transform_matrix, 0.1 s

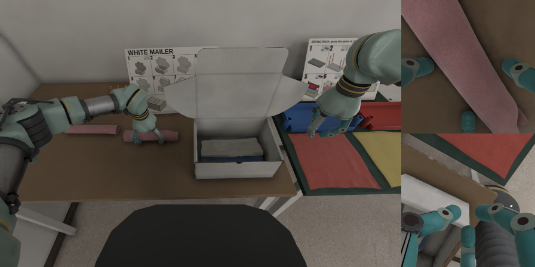R 452 -353 219, 0 0 -100, -100 0 0, 20, tips 0 -18 147, 16 9 146, -16 9 146. L 589 219 24, 12 0 -99, 99 0 12, 88, tips 0 52 147, 45 -26 147, -45 -26 147. Base. Head 0 50. Camera 104 -1 624, 64 0 -77, 0 -100 0
right matrix: -0.001 -1.000 -0.001 0.452 -1.000 0.001 0.001 -0.353 -0.001 0.001 -1.000 0.219; gripper: 0.020; thumb: 0.000 -0.018 0.147; index: 0.016 0.009 0.146; middle: -0.016 0.009 0.146
left matrix: -0.001 0.992 0.125 0.589 1.000 0.001 0.004 0.219 0.004 0.125 -0.992 0.024; gripper: 0.088; thumb: 0.000 0.052 0.147; index: 0.045 -0.026 0.147; middle: -0.045 -0.026 0.147
base: 0.000 0.000 0.000
head: 0.001 0.872

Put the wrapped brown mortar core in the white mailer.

right thumb: 0.000 -0.019 0.147
left matrix: -0.002 0.992 0.126 0.589 1.000 0.002 0.005 0.220 0.004 0.126 -0.992 0.022
